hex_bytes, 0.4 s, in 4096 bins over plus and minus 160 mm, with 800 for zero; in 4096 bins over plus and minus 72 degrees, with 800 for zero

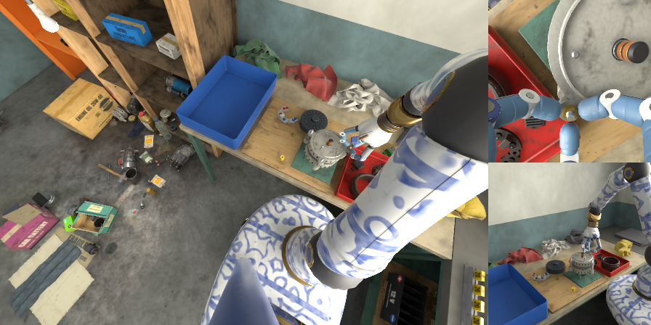R 367 573 308, -15 99 3, 7 -2 100, 18, tips 0 -17 132, 15 9 132, -15 9 133. Base. Camera 710, 0 92 40, 100 0 0

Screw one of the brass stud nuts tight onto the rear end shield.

7FF7F681D8027FD25AF5080082E8007D07E18078277F3801800800800
